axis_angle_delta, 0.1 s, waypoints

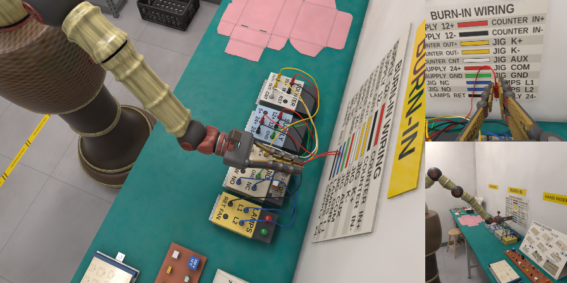R 864 -350 211, 98 -19 -5, -19 -98 0, 10. Base. Camera 711 -588 895, -8 38 -92, 99 11 -5

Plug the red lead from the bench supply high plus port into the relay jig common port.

position: -4.9 2.8 -1.3; rotation: -0.72 0.61 -0.34 0.6; gripper: 0.0
base: 0.0 0.0 0.0
